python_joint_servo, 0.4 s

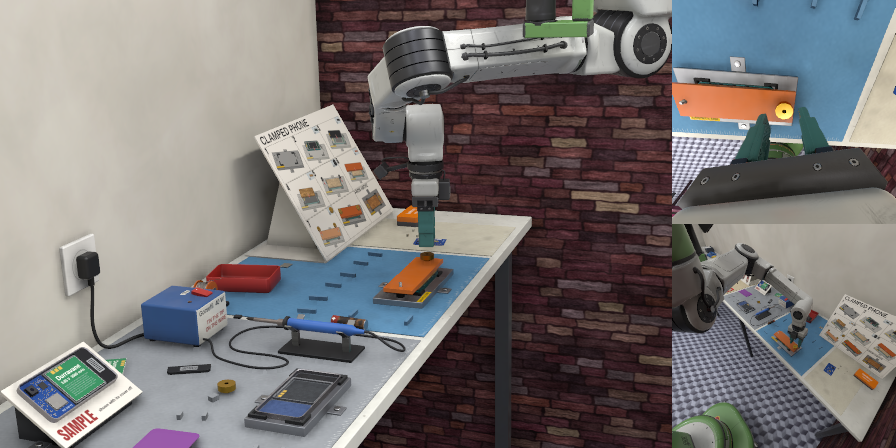R joints -42 92 118 111 -81 -64 97, 700 -61 902, 0 0 -100, 22 -97 0, 42. Torso joints 483. Base. Camera 195 1702 1448, 35 -90 -27, -93 -36 -4
arm.servo_j([-0.736, 1.599, 2.051, 1.935, -1.416, -1.112, 1.689])
arm.gripper.move(0.042)
torso.move(0.483)
base.move(0.000, 0.000, 0.000)

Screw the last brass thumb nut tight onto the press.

arm.servo_j([-0.721, 1.712, 2.058, 1.970, -1.514, -1.068, 1.689])
